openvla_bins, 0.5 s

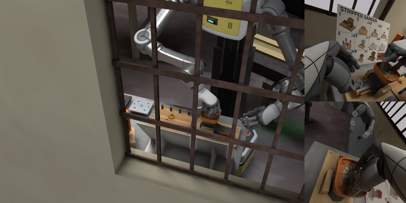R 281 58 1755, 8 74 67, 78 37 -50, 8, tips 17 34 122, 18 67 124, 7 49 68, -11 46 60. L 436 75 1695, -68 16 71, 51 -59 62, 27, tips 15 -29 134, 24 -72 136, 6 -72 135, -11 -73 131. Base. Camera 1358, -4 -74 -67

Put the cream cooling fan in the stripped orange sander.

128 128 128 128 128 128 46 127 116 129 126 140 130 128 128 132 128 127 132 128 128 128 128 128 128 66 128 128 128 128 128 128 128 128 128 128 128 128 128 128 128
